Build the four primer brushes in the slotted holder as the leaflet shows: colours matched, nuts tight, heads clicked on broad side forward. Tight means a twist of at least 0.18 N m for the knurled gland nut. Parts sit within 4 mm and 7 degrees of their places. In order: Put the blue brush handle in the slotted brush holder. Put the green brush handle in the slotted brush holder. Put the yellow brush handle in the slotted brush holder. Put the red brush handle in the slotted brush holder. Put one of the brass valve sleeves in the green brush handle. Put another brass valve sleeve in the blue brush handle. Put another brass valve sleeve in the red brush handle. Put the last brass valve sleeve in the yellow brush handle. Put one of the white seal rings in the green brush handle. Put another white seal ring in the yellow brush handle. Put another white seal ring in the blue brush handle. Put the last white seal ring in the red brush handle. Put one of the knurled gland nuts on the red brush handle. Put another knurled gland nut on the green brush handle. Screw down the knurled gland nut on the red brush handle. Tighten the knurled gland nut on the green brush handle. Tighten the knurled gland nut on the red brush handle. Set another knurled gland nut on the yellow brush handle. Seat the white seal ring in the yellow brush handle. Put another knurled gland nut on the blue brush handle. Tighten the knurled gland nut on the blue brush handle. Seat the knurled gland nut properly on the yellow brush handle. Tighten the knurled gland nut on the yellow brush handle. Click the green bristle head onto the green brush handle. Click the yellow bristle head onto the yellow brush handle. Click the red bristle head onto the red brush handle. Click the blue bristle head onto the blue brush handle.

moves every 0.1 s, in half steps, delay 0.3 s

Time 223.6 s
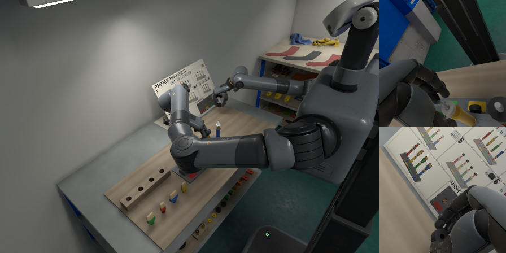C539 R530693542500600500405500532020t517528623i525563625m506566624r487540566e636651501 L494678450500600500401500510034t516478624i526428625m506427625r487459566e491622372

R488450404498486498500r500500497
R487458400498486500500r500500497
R488464398500486500500
R488470398500486500500r500501497
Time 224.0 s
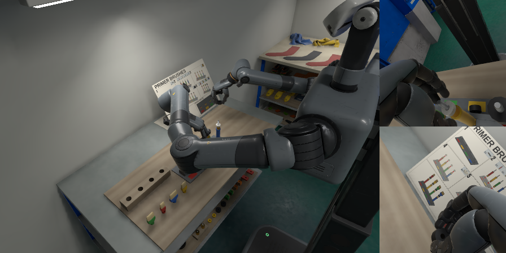C539 R528676521500600500402500521018t517529623i525562624m506565624r487540562e638649502 L494678450500600500401500510034t516478624i526428625m506427625r487459566e491622372

R488476396498486500500
R486482395498488500500
R486488404498490500500r500501499
R489492422500492500500
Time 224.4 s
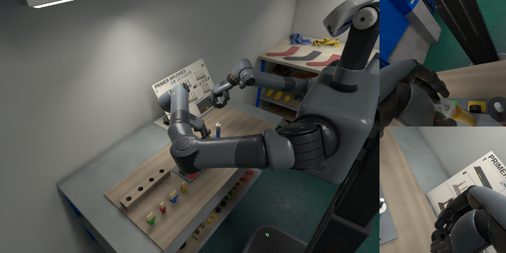C539 R525669499500600500401500511018t517529623i525562624m506565624r487541558e634651501 L494678450500600500401500510034t516478624i526428625m506427625r487459566e491622372

R494498448
R499500475498498500500
hold
hold
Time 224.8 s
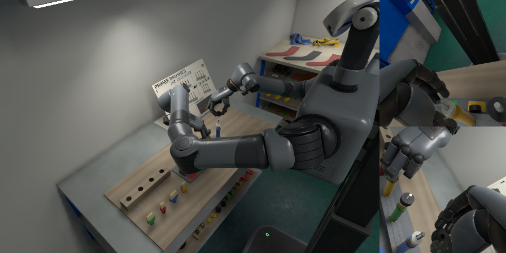C539 R523667480500600501400500504018t517529623i525562624m506565624r487542557e627653500 L494678449500600500401500510034t516478624i526428625m506427625r487459566e491622372

hold
hold
R498510500
R496520497
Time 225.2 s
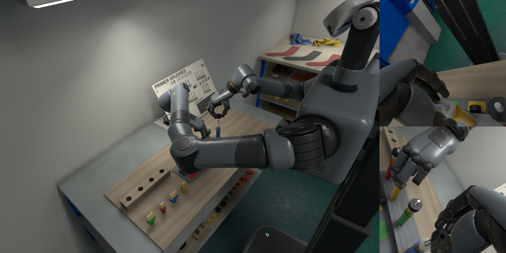C539 R523667478500600499400500503018t517529623i525562624m506565624r487542557e627653500 L494678450500600500401500510034t516478624i526428625m506427625r487459566e491622372

R498518498
R500514500
R500512500
R500510500t502512497r500501499
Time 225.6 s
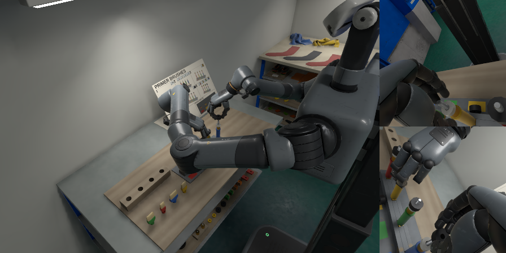C539 R522669478500600499400500503018t517529623i525562624m506565624r487542557e628654499 L494678450500600500401500510034t516478624i526428625m506427625r487459566e491622372

R500512500
R500514500
hold
hold
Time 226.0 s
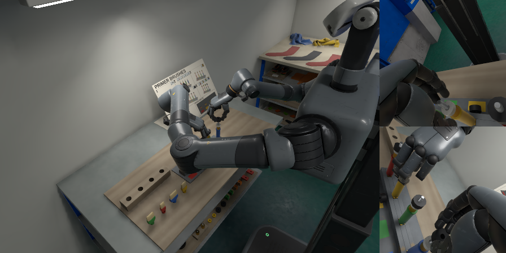C539 R522672478500600499400500503018t517529623i525562624m506565624r486543557e629655498 L494678450500600500401500510034t516478624i526428625m506427625r487459566e491622372

hold
hold
R500500500502494500500 L500500500500494500500
R500500500502466500500 L500500498500458500500e492498460
R500500500500434500500e501472525 L502500498500420500500
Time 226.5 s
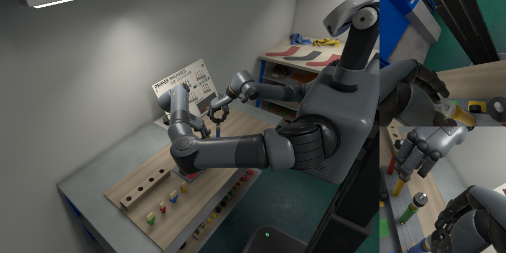C539 R522673478500600499400500503018t517529623i525562624m506565624r486543556e629655498 L494678450500600500401500510034t516478624i526428625m506427625r487459566e491622372

R500500498500420500500 L502500498500404500500
R500498500500418500500 L503500496500400500500
R500498502500418498500 L502500498502398500500
R500500502498418498500e450478517 L502500500502398500500
